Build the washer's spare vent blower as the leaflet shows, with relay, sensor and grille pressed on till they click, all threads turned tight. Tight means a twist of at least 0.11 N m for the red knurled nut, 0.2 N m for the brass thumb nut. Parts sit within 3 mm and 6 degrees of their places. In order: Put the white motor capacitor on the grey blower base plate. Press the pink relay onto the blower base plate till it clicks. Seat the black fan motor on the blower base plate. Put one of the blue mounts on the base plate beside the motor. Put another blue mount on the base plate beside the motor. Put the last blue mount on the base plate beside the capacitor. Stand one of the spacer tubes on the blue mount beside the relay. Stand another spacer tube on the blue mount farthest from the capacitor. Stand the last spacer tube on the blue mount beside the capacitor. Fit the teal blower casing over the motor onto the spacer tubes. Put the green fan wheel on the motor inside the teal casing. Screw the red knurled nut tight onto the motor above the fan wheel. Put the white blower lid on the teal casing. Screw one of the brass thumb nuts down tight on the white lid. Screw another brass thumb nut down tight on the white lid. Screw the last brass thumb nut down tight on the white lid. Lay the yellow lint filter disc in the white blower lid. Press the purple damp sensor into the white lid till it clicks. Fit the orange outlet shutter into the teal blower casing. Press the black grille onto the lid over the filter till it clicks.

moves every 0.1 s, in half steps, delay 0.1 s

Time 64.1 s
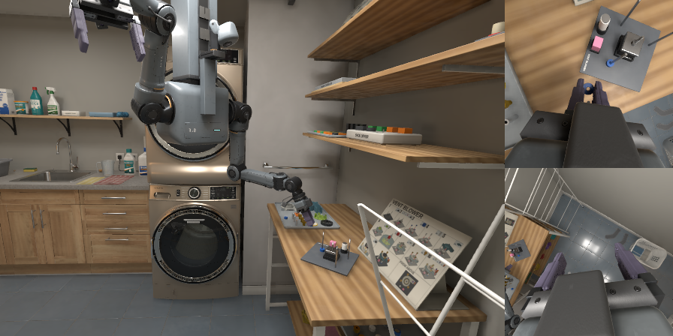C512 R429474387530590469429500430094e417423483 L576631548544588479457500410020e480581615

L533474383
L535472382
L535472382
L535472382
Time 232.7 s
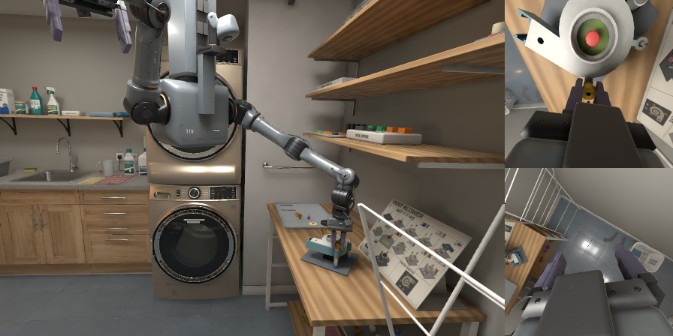C512 R430474369530590469429500430094e419423464 L589634499500600500596500471024e549538555

L500502500500524500500
hold
hold
L500500500500500500500
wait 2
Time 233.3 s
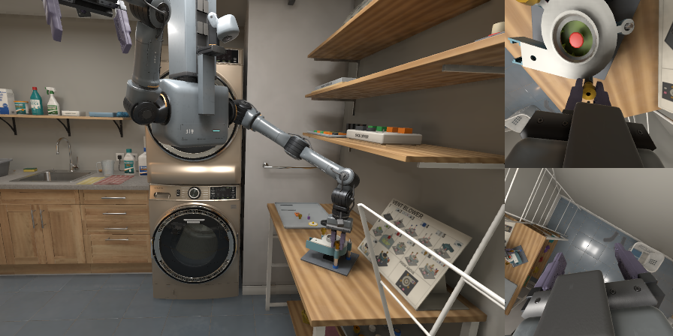C512 R430474369530590469429500430094e419423464 L589634499500600500588500452024e550537554

hold
L500500500500498500510
L500502500
L500502500500496500500
L500502500500488500500
L500502500500448500500
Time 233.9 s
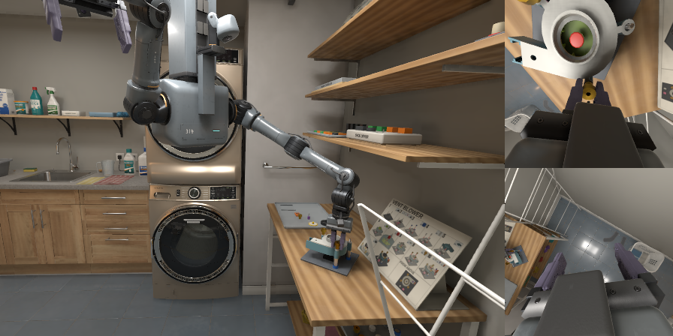C512 R430473369530590469429500430094e418423464 L589634499500600500588500453024e550537554

L501502497500406500500
L499500498500388500500
L500500500500384500500
L500500500500384500500
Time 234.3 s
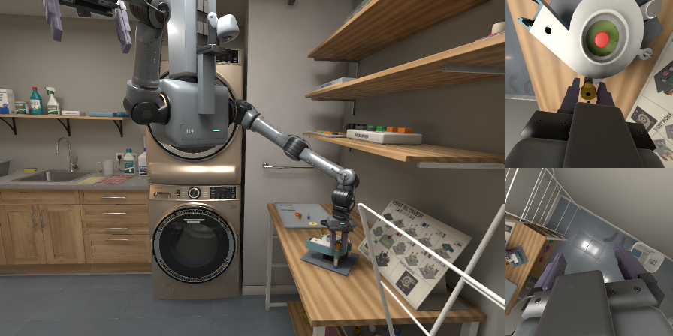C512 R430473369530590469429500430094e419423464 L589634499500600500599500510034e549539554

L499500498500386500500
L500500500500386500500
L500500500500384500500
L500500500500384500500
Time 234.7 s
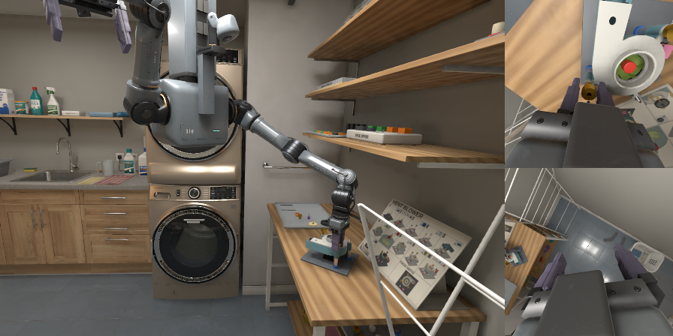C512 R430474369530590469429500430094e418423464 L589634499500600500556500583034e547542555

L500500500500384500500e487522506
L500500500500384500500
L500502500500384500500
L502500499500386500500
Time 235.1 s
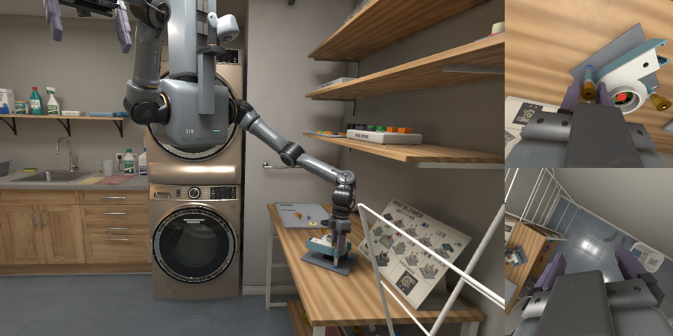C512 R430474369530590469429500430094e419423464 L589634499500600500472500596034e545546557

L500500500500386500500
L500500500500384500500
L500502500500384500500e475528502
L500500500500386500500
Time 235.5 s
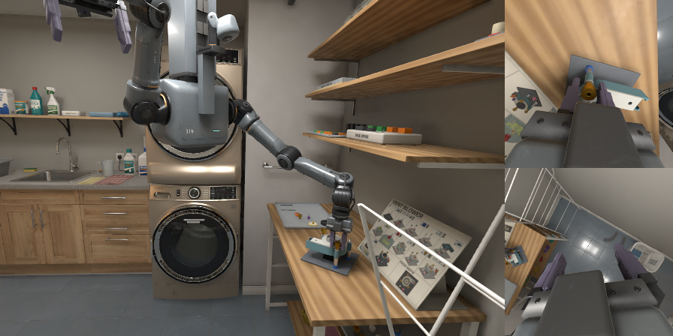C512 R430474369530590469429500430094e419423464 L589634499500600499408500539034e542551558

L498500501500386500500
L500500500500384500500
L500502500500386500500
L500500500500386500500
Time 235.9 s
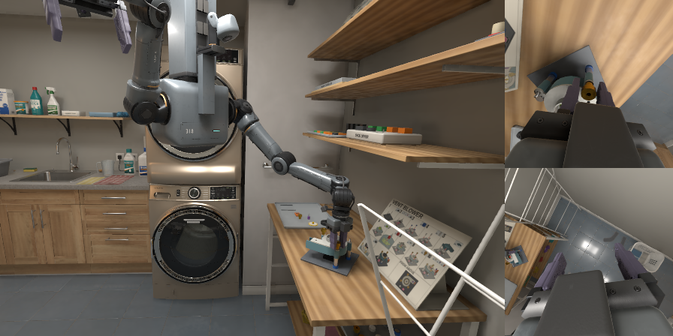C512 R430474369530590469429500430094e419423464 L589634499500600500411500455034e535557558

L500500500500386500500
L499500498500384500500
L500500500500384500500
L500500500500386500500
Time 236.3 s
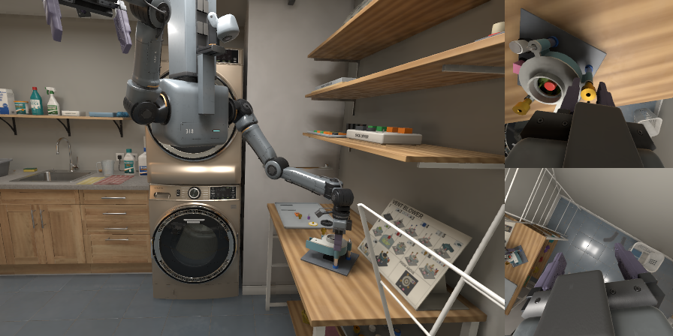C512 R430474369530590469429500430094e419423464 L589634499500600500478500402034e527563557

L500500500502386499500
L500500500502386499500
L502500499501386497500
L500500500500386500500
